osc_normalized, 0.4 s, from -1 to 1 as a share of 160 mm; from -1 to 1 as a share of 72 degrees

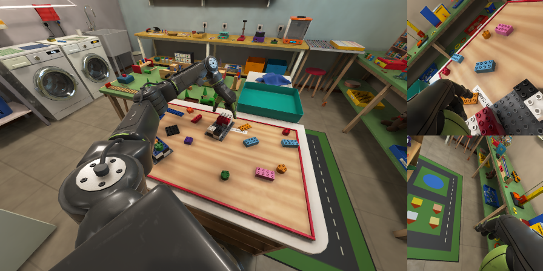R 357 -466 254, 0 0 -100, 100 0 0, 96, tips 15 -12 123, 21 106 124, 4 106 125, -13 107 122, -28 104 102. L 543 368 89, 1 1 -100, -23 97 0, 69, tips 15 10 124, 15 -104 124, 6 -43 75, -10 -40 66, -21 -40 59. Base. Head 44 45. Camera 79 56 485, 50 49 -71, 70 -71 0

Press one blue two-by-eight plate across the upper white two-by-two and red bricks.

[0.002, -0.001, -0.001, 0.000, 0.000, 0.000, -1.00, 0.000, 0.000, 0.000, 0.000, 0.000, 0.000, 0.000, 0.000, 0.000, 0.000, 0.000, 0.000, 0.000, 0.000, 0.000, -0.202, 0.260, 0.110, 0.001, 0.002, 0.208, 0.17, 0.001, -0.088, -0.061, 0.002, 0.112, -0.079, 0.000, 0.000, 0.000, 0.000, 0.000, 0.000, 0.000, 0.000, 0.000, 0.000, 0.000, 0.000, 0.000, 0.000]
